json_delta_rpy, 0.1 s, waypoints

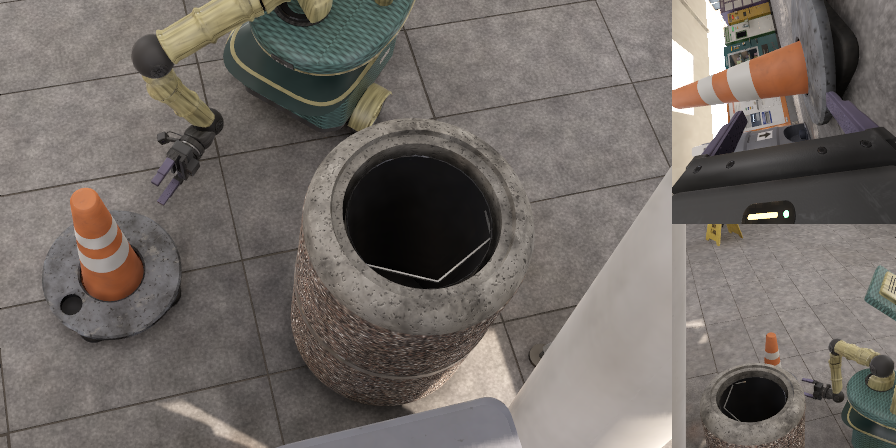R 523 -110 123, 100 2 -5, -5 -1 -100, 110. Camera 1252 636 2164, -40 -15 -91, -51 86 8

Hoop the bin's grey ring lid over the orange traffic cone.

{"done": true}
